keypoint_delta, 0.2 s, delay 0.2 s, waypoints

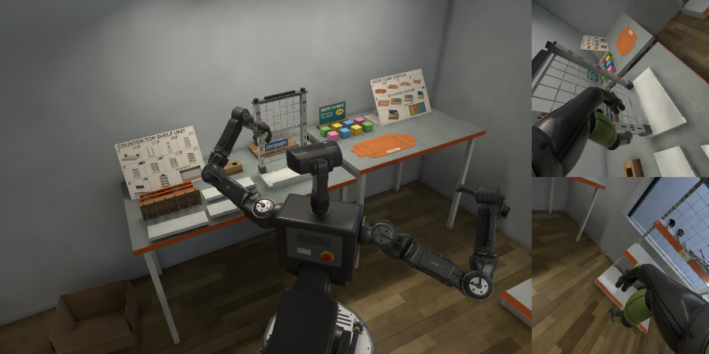R 772 930 1060, 7 100 5, 78 -8 63, 42, tips 15 18 124, 24 75 125, 6 75 125, -10 40 66, -21 39 59. L -78 799 1591, -9 97 24, -86 5 -51, 42, tips 15 -18 125, 24 -75 125, 6 -76 125, -10 -40 66, -22 -39 60. Base. Camera 1798, -4 53 85, 100 7 0

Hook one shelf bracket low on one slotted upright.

R500500500500500500500500500t500499500m500501500r500500499l500500500 L445523462502493524478495508t499492500i500510500m500510500r500500500l500500499 B500500500
